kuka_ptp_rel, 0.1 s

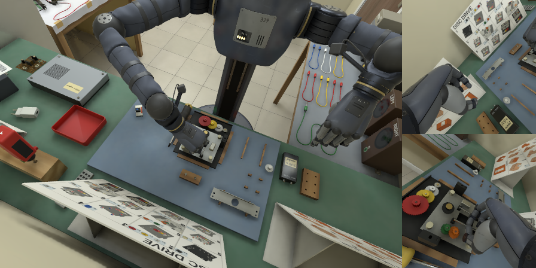R joints 80 42 -92 96 108 -53 -37, 495 -88 46, -11 1 -99, 12 99 0, 0, tips 18 38 106, 20 51 108, 7 45 63, -10 43 56, -22 42 51. L joints 102 63 -78 117 85 -77 34, 502 223 275, 0 0 -100, -93 38 0, 15, tips 15 -26 124, 15 -68 126, 7 -44 74, -10 -40 66, -21 -39 60. Torso joints 654. Camera 869 -32 708, -54 -6 -84, -26 96 10

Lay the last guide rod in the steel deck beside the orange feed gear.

R: PTP_REL {A1 0.14, A2 0.55, A3 -0.28, A4 1.10, A5 -1.56, A6 1.37, A7 1.56}
L: PTP_REL {A1 0.03, A2 -0.03, A3 0.01, A4 0.04, A5 -0.01, A6 -0.04, A7 0.06}
L: GRIP(15.1)
